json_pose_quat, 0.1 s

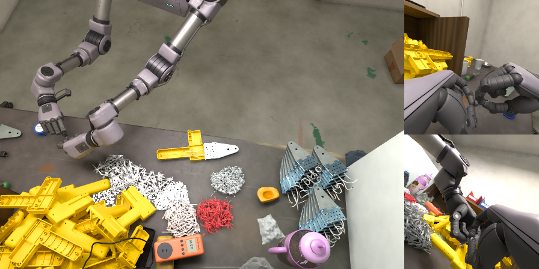R 692 -87 126, 52 54 -66, 37 55 75, 0, tips 15 37 108, 22 54 109, 5 43 69, -11 40 61, -27 38 55. L 697 -78 111, -15 -72 -68, -95 29 -11, 0, tips 16 -39 108, 21 -51 109, 5 -45 64, -12 -43 57, -28 -40 52. Base. Camera 897 546 1132, -40 -15 -91, -42 91 3
{"right": {"position": [0.692, -0.087, 0.126], "rotation": [0.176, 0.292, 0.862, 0.375], "gripper": 0.000, "thumb": [0.015, 0.037, 0.108], "index": [0.022, 0.054, 0.109], "middle": [0.005, 0.043, 0.069], "ring": [-0.011, 0.040, 0.061], "little": [-0.027, 0.038, 0.055]}, "left": {"position": [0.697, -0.078, 0.111], "rotation": [0.293, 0.526, -0.749, 0.276], "gripper": 0.000, "thumb": [0.016, -0.039, 0.108], "index": [0.021, -0.051, 0.109], "middle": [0.005, -0.045, 0.064], "ring": [-0.012, -0.043, 0.057], "little": [-0.028, -0.040, 0.052]}, "base": [0.000, 0.000, 0.000]}

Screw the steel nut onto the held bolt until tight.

{"right": {"position": [0.691, -0.085, 0.128], "rotation": [0.263, 0.073, 0.906, 0.323], "thumb": [0.016, 0.040, 0.107], "index": [0.022, 0.051, 0.108], "middle": [0.005, 0.043, 0.067], "ring": [-0.011, 0.041, 0.060], "little": [-0.027, 0.039, 0.053]}, "left": {"position": [0.697, -0.077, 0.111], "thumb": [0.017, -0.042, 0.106], "index": [0.021, -0.048, 0.107], "little": [-0.027, -0.040, 0.052]}, "base": [0.000, 0.000, -0.001]}
